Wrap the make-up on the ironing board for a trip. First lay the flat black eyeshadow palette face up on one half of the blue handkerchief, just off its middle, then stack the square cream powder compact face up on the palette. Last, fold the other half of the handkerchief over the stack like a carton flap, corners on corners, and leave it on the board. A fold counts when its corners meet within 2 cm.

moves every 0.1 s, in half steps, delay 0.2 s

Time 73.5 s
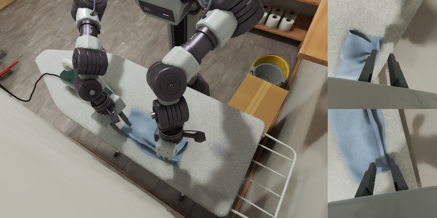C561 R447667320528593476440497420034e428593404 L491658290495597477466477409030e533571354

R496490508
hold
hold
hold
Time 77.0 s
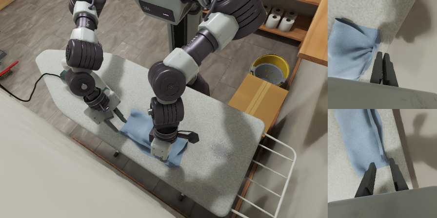C561 R445662320528593476440497420034e428591404 L485660288489594468468466411005e535572353

hold
R499492513500500500531 L501490509500500500540
R498486518 L503484515500500500540
R500476529 L507474524500500500540
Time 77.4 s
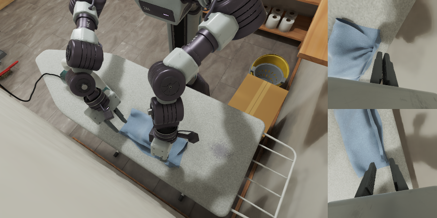C561 R445662321528593476440498420035e428590404 L485660288489594468468466411007e535572353

R501470538 L509468532500500500540
R498462544 L511462538500500500540
R499458546 L511458541500500500534
R498460544 L509458539
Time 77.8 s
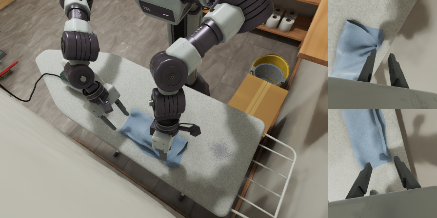C561 R445656327528593476440497420065e419583408 L487654295489594468468466411045e539568355

R499464539 L510464537e521486510
R499472532500500500500e477490513 L507474529
R500482522 L506482520
R500492514 L502490511
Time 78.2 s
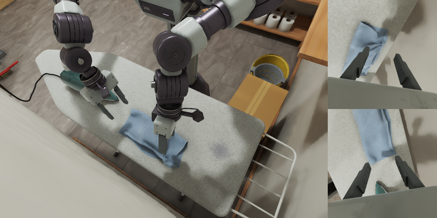C561 R445650333528593475440497420065e411577413 L488648300488594468468466411066e545564358

hold
L501498504
hold
hold
hold
